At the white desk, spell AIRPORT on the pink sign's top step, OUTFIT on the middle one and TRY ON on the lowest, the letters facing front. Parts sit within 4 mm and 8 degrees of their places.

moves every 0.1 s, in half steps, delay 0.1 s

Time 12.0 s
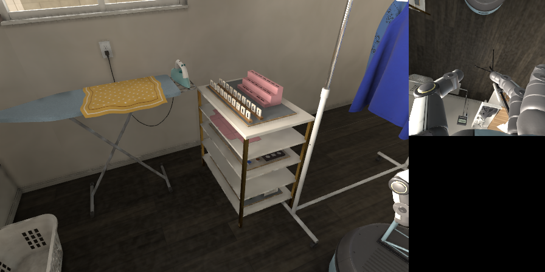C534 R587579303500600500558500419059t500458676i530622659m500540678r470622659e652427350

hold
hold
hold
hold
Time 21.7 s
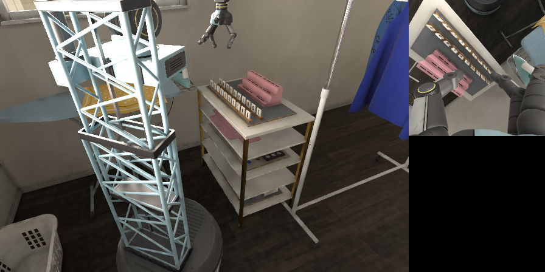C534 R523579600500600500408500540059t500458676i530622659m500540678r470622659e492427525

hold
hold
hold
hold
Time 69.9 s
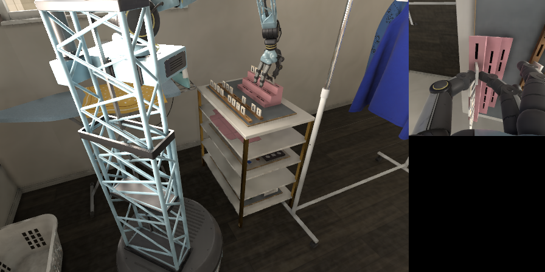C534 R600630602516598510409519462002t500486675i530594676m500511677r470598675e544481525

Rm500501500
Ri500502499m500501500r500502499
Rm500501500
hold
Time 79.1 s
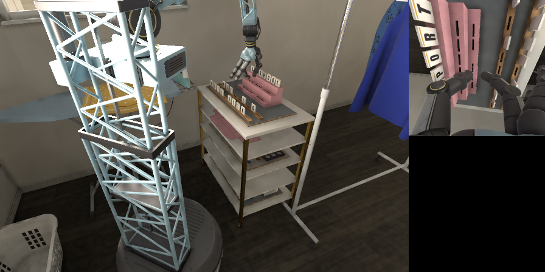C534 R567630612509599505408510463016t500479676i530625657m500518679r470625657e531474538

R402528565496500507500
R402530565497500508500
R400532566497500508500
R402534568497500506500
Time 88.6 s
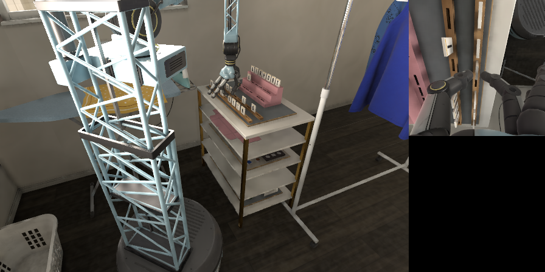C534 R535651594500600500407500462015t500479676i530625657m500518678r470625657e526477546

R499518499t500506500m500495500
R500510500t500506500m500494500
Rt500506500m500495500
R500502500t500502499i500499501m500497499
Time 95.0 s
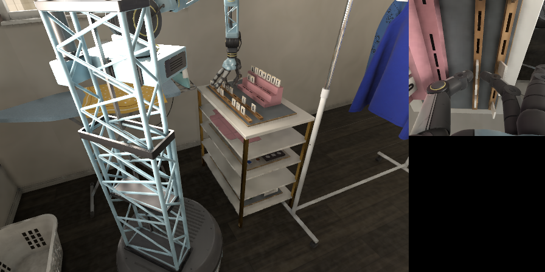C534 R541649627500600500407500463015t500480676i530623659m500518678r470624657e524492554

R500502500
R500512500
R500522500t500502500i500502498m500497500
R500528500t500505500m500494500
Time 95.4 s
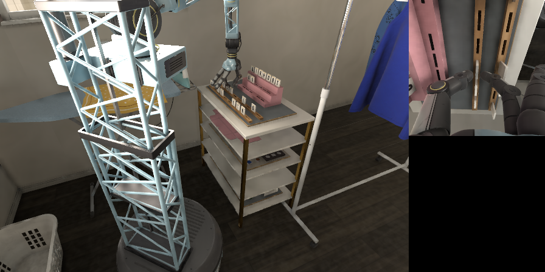C534 R541651627500600500407500463015t500480676i530622659m500518678r470624657e524493554

R501524501
R500516500t500505500m500494500
R500510500t500505500m500494500
Rt500505500m500494500
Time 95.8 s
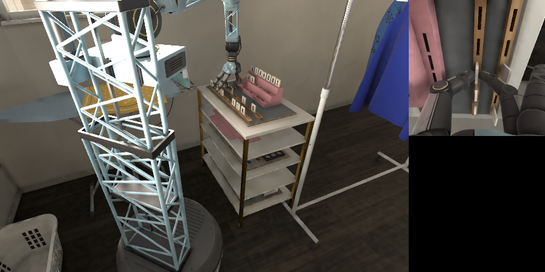C534 R541655627500600500407500463004t500484676i530621660m500512679r470624657e525497555

R501502499t500502499m500496498r500499501
Rt500504497i500500499m500491495r500497503
Rt500507496i500496503m500487493r500494505
Ri500493506r500492506
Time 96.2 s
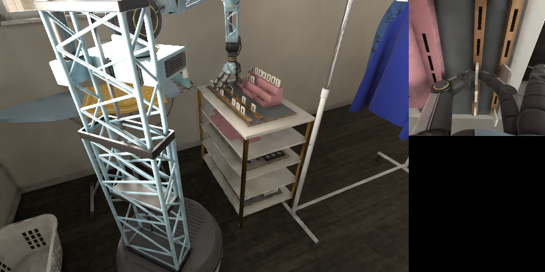C534 R541656627500600500407500463002t500486676i530619662m500511678r470623658e525497555

R500500500i500494505m500488495r500492506
R500498500i500495503r500492506
R500490500i500496503r500492505
R500478500i500497502r500492505
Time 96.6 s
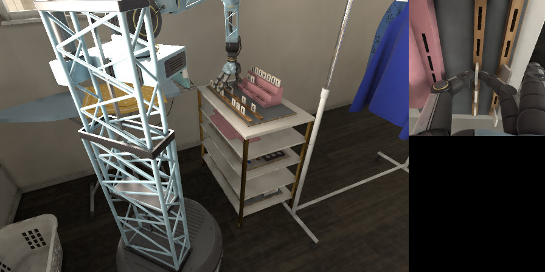C534 R541656627500600500407500463001t500486675i530609669m500510678r470613665e525497555

R500464500r500492505
R504452499501500499500r500493504
R523442495504500496500r500493504
R546440487507498493500i500499501r500493504
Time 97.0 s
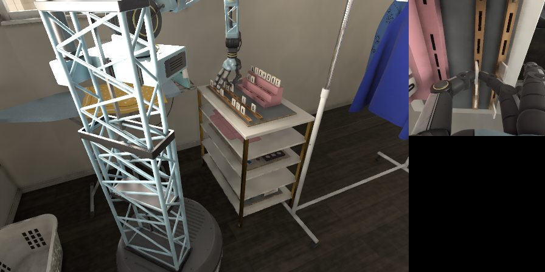C534 R542648627501600501407501463001t500486675i530608670m500510678r470604671e524492553

R576444481513498488500
R593452479519498482500r500495503
R602464480523498478500i500500499r500495503
R605474486523498478500
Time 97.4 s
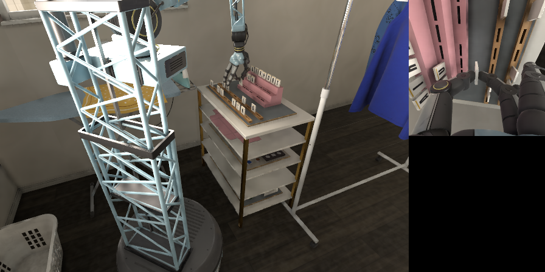C534 R557637624510599511408514462001t500486675i530606672m500510678r470598675e526481547

R602490495520498481500
R590506503515498486500
R563516509507500490500
R536516512
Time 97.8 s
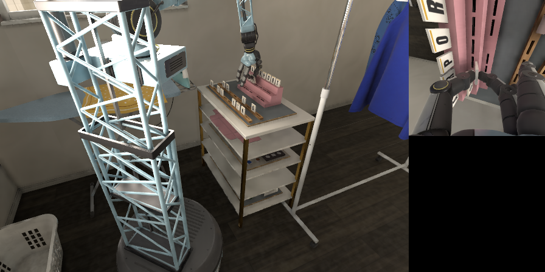C534 R577636623521595523411528463001t500486675i530602674m500510678r470595676e529479543

R514510509
hold
hold
hold
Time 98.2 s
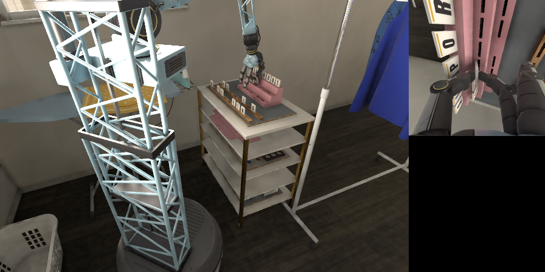C534 R580638625522595524412530464001t500486675i530602674m500510678r470595676e530483544

hold
R494504500
R493508498
R490510495
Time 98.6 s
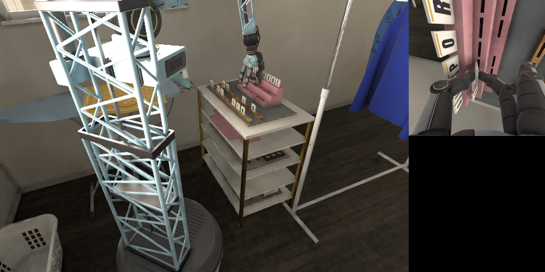C534 R579638625522595524412530464001t500486675i530602674m500510678r470595676e530483544

R492508494
R497506491499500501500
R504504493494500505500
R510506505484504507500
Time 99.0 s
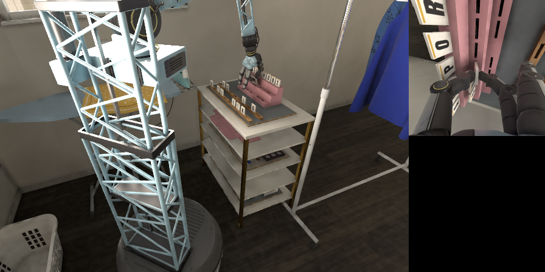C534 R578640624522595523412530464001t500486675i530602674m500510678r470595676e529483545

R509508516476506506500t500505498i500505497m500491496
R499506517480504502500t500502500i500502499m500497499
R494502505t500499500i500501500m500501500
hold
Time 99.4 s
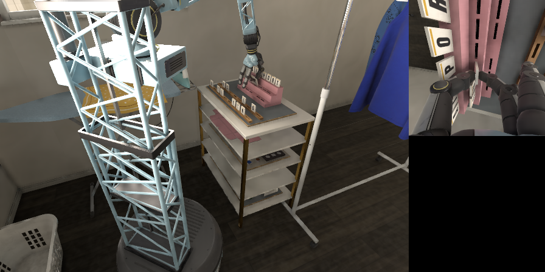C534 R579641625519598510410522463002t500486675i530603673m500511678r470595676e531489546

Rt500499500m500501500
Rt500499500i500498501
Rt500498500i500503499m500503500r500505497
hold
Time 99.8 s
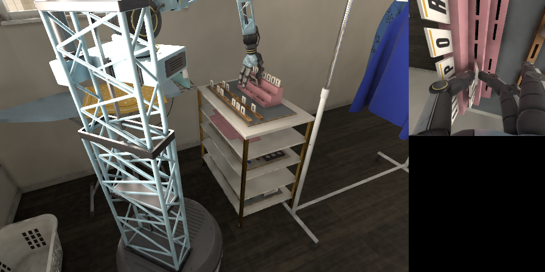C534 R579641625520598510410522463005t500484676i530602674m500512678r470595676e531489547

Ri500503498r500505498
Ri500502499
R500496500
R499488499
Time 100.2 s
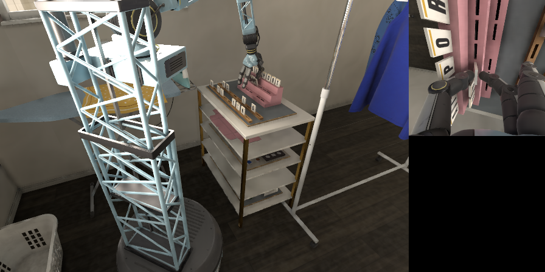C534 R579641625520598510410522463009t500482676i530603673m500515678r470601674e531489547

R494476497
R490464495
R477462505499500501500t500497500i500506496m500504500r500505497
R456474520498500504500i500512492r500514491
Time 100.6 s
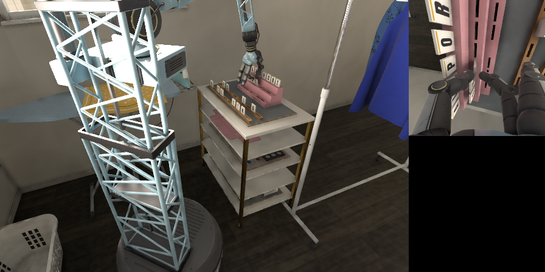C534 R578636624520597511410522463009t500482676i530605672m500515678r470600674e530485546

R430492539496500507500i500509494r500516490
R413508554494502511500t500499500i500512490r500516489
R403520564492502515500r500512491
R402528565491500517500i500509492r500508493
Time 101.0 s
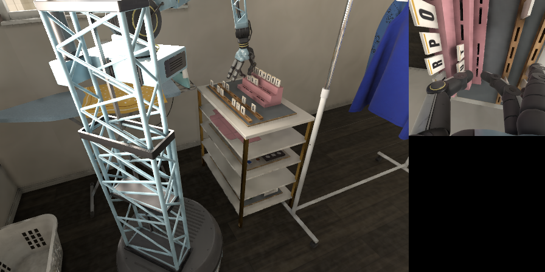C534 R565634631515598508409517463015t500480676i530615665m500518678r470616664e525484549

R403532564491500517500
R402536565492500515500i500504497
R408538562494500514500r500504496
R415540558
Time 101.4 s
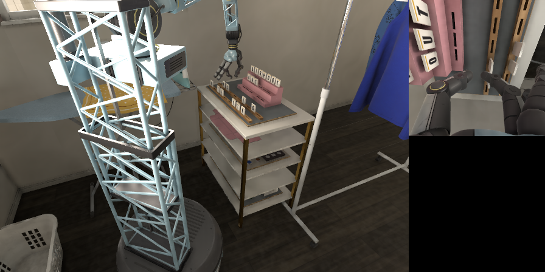C534 R543642645503600501407503463016t500480676i530625657m500519678r470621660e521495558

R431538546498500504500
R454532530r500503497
R478520515501500501500r500503497
hold
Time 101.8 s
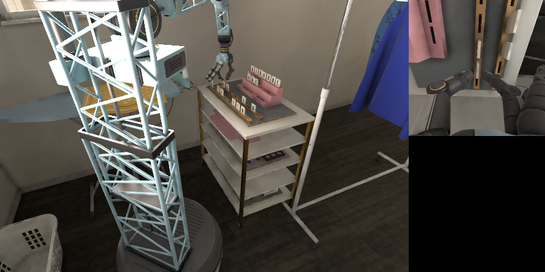C534 R531648653500600499407500463016t500480676i530625657m500519678r470621660e514505565

Rr500503497
hold
hold
Rr500503497
hold
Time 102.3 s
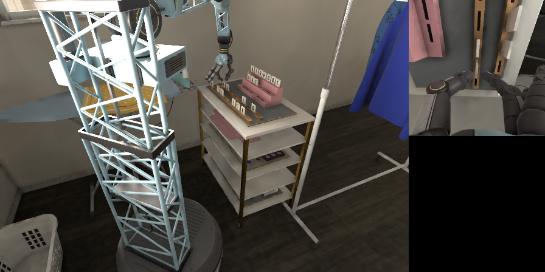C534 R530649653500600500407500462016t500480676i530625657m500519678r470619662e514506565

Rr500503497
R503500500r500503497
Rr500506494
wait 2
R499510501
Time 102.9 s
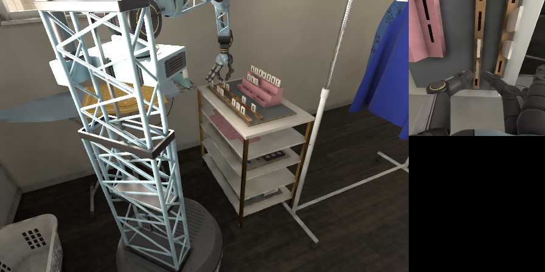C534 R530649653500600500407500462016t500480676i530625657m500519678r470618663e514507565

R497522500t500501500m500497499
R499528499t500505500m500494499
R499526499m500494500
R500518500
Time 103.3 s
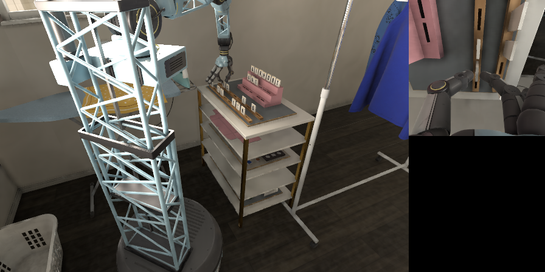C534 R530653653500600500407500462010t500482676i530625657m500515678r470619662e514509566

R500510500t500505500m500496500
Rm500495500
Rt500505500m500498500
Rt500501499m500496498
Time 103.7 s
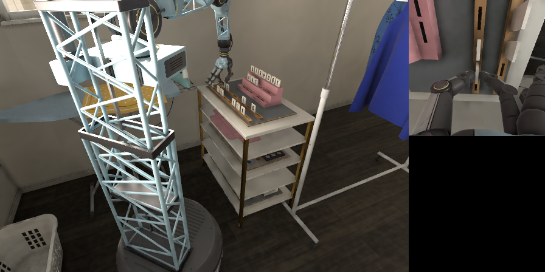C534 R530655653500600500407500462003t500486676i530625657m500512679r470619662e513511566

R500502500t500504498i500497503m500491496r500503498
Rt500506497i500492507m500487494r500498501
Ri500491507m500488495r500494504
R500498500t500507497i500490508m500488495r500492506
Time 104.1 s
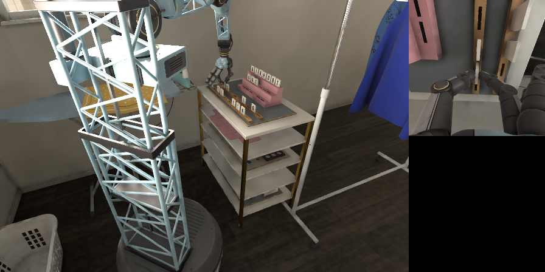C534 R530655653500600500407500462001t500486676i530620661m500511678r470618663e513512566

R500490500i500492506r500492505
R500480500i500492505r500492505
R500464500i500495504r500492505
R501450499i500495503r500492505
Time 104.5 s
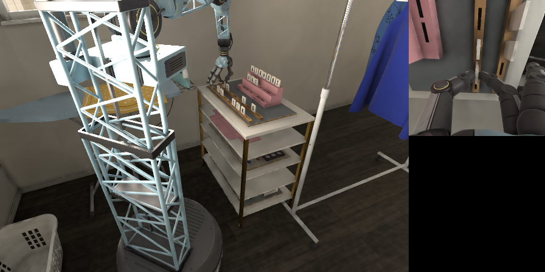C534 R530653653500600500407500462001t500486675i530609669m500511678r470608669e514510566

R504428493501500499500i500494503r500492505
R509410483503500497500i500496502r500493504
R519402465504500496500i500496502
R531408446504498493500i500495503r500497501
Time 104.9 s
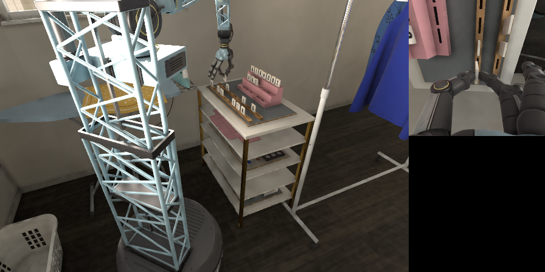C534 R531640652501600502407501463001t500486675i530603672m500511678r470600674e514497563

R545422428507498490500
R552436418510498490500r500498501
R562456411510500490500r500497501
R568470411510500490500
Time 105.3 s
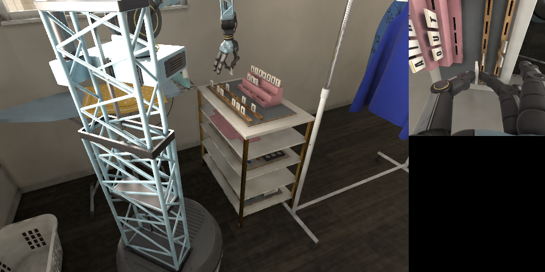C534 R541623637508599509408511462001t500486675i530599675m500511678r470597676e517475552

R572486413510498490500
R579498415510498490500
R584512420509498489500
R588526430509500489500
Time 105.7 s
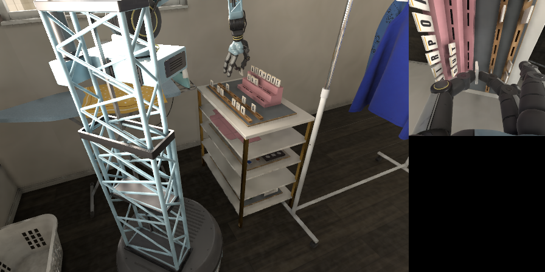C534 R556621620515598516410520462001t500486675i530598675m500511678r470594676e521464541

R589542449510500490500
R592552466509500492500
R587560490507500493500
R573558508
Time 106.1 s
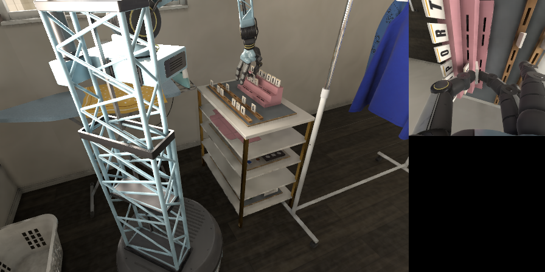C534 R572628611520596522411527463001t500486675i530598675m500511678r470594676e528467537

R550546516
R531528515
R512512510
R501504504
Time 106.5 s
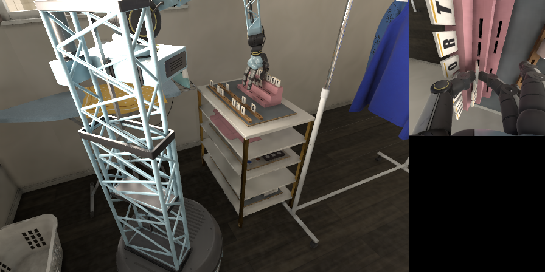C534 R584637614521595523411529464001t500486675i530598675m500511678r470594676e535479536

hold
R500498500501500499500
hold
hold
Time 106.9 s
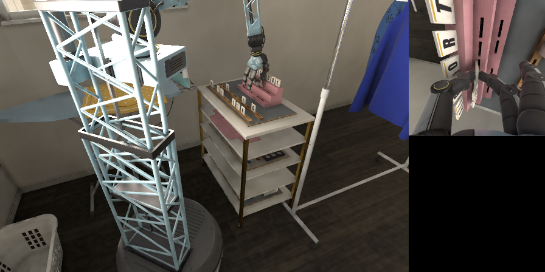C534 R584638614522595523411529464001t500486675i530598675m500511678r470594676e535480537

hold
R496502496500500497500
R492506494
R489508494
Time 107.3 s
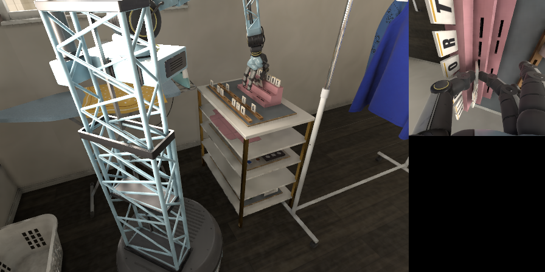C534 R584638613523594524412531464001t500486675i530598675m500511678r470594676e534479538

R493508496
R502506490500500503500
R506506492496500507500
R510506502484502507500
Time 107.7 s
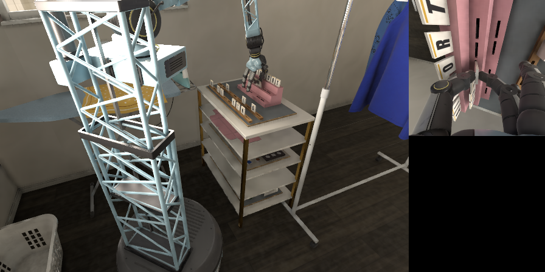C534 R583639612522595524412530464001t500486675i530598675m500511678r470594676e533479539

R508506517476506506500t500505498m500491496
R499506520479506504500t500502499m500497499
R496502507t500499500m500501500
hold
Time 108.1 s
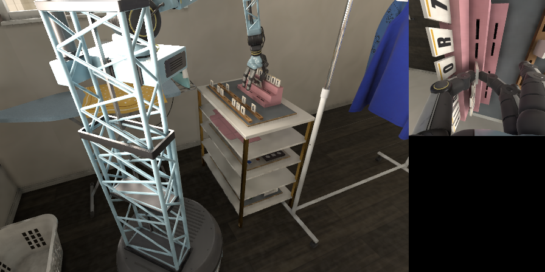C534 R584641615519598510410522463002t500486675i530598675m500511678r470594676e536485539

Rt500499500m500501500
R499502501t500499500
Rt500498500m500502500
Rt500498500
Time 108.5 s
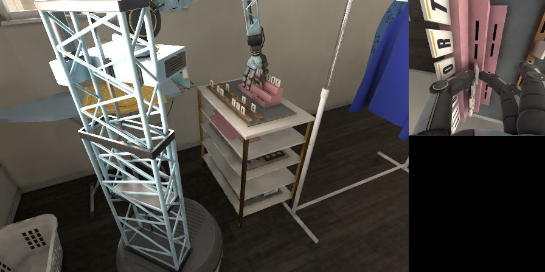C534 R583641614519598510410522463005t500484676i530598675m500513678r470594676e535485539

Rm500501500
hold
Ri500507496m500501500r500509496
Ri500515491r500517491
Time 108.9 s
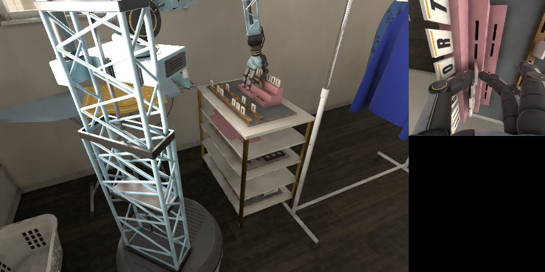C534 R583641614519598510410522463008t500483676i530598675m500514678r470594676e535485540

R500498500i500515490r500520488
R499492499i500514490r500516490
R496482498i500512491r500515489
R493470496i500510492
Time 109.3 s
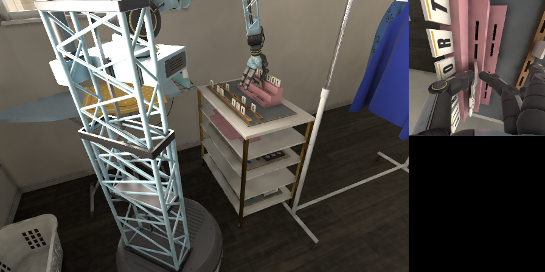C534 R583640614519598510410522463009t500483676i530613666m500515678r470613666e535485539

R487462493t500498500m500502500
R474466478500500503500t500497500i500502498m500503500r500503497
R459480462497500506500i500505496m500503500
R444502443493500513500t500498500i500503497
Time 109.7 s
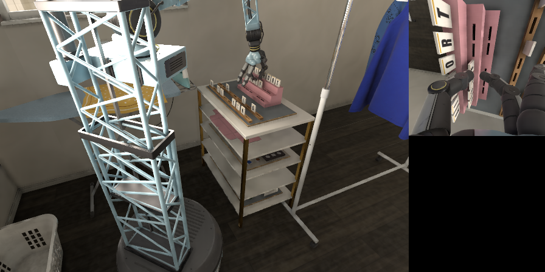C534 R580633611519598510409521463012t500481676i530620661m500517678r470623658e534478538

R433520431490500518500i500504496r500501499e514486474
R429536424488500522500r500501499e525504471
R429546427488500522500e529516473
R437554436492500518500e526524481
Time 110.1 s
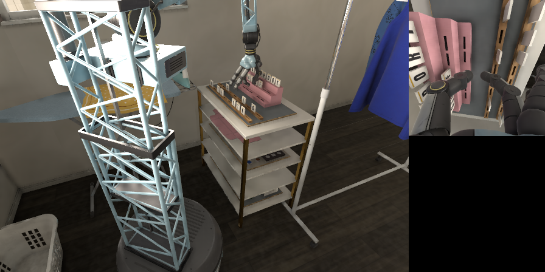C534 R566638597507600504408508462015t500480676i530624657m500518678r470624657e535474533

R448556448495500513500
R467546465
R484532483497500503500
R495518494
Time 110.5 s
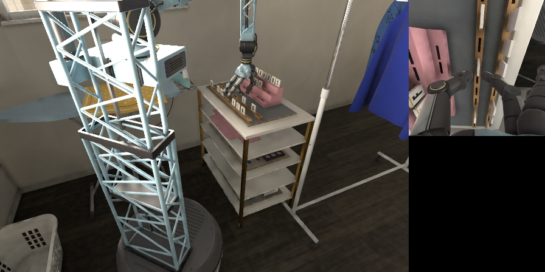C534 R557648587500600501407501462015t500480676i530625657m500518678r470624657e539478531

hold
hold
hold
hold
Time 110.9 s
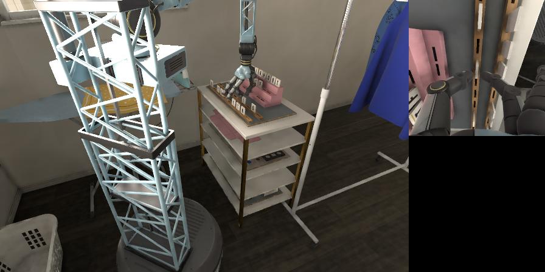C534 R557649587500600500407500462015t500480676i530625657m500518678r470624657e539480532

hold
hold
R500510500
R500522500t500501500m500498500
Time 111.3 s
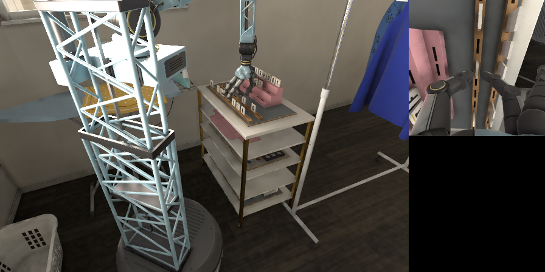C534 R557649587500600500407500462015t500480676i530625657m500518678r470624657e539480532

R499530499t500505500m500494500
R499526499
R500518500t500505500m500494500
R501510501t500505500m500494500
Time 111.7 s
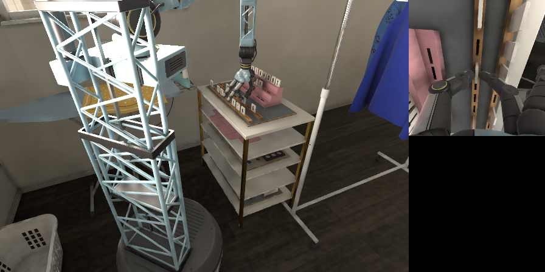C534 R557655587500600500407500462007t500483676i530625657m500513678r470624657e540484533

Rt500505500m500494500
Rt500501499i500500501m500497498
Rt500503498i500496503m500492496r500496503
Rt500506497i500493506m500488494r500493506
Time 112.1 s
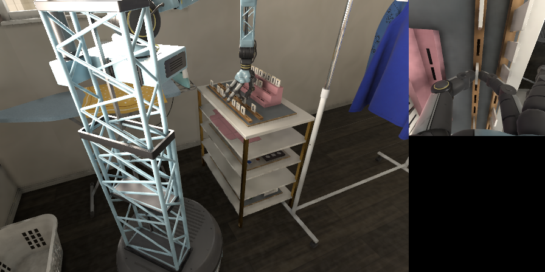C534 R557655587500600500407500462003t500485676i530626656m500511679r470624657e540485534

Rt500507497i500490509r500492506
R499494499i500492506m500488495r500492506
R499486499i500494504r500492506
R500472500i500495503r500492505
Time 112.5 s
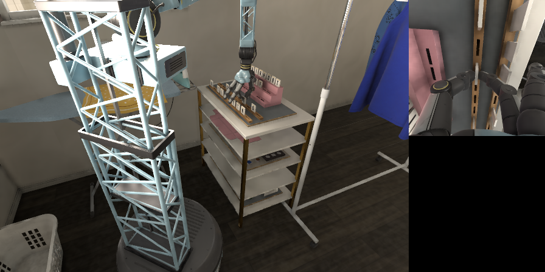C534 R557655587500600500407500462001t500486675i530613667m500510678r470615664e540485534

R501458501i500493504r500492505
R511448506501500499500i500493504r500492505
R529444514506500495500i500492504r500493504
R553446524512500489500i500493504r500493504
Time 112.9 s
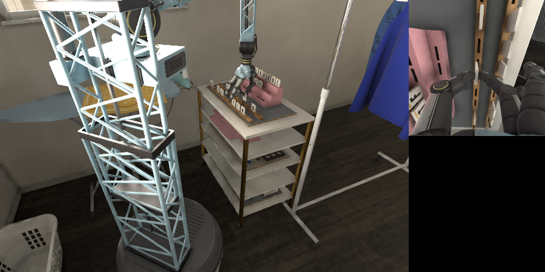C534 R558646588501600501407501462001t500486675i530605671m500510678r470606670e539479531

R573452533517498484500i500493503r500493504
R584460539522498479500i500494503r500494503
R589468542525496477500r500494503
R584478542522498479500
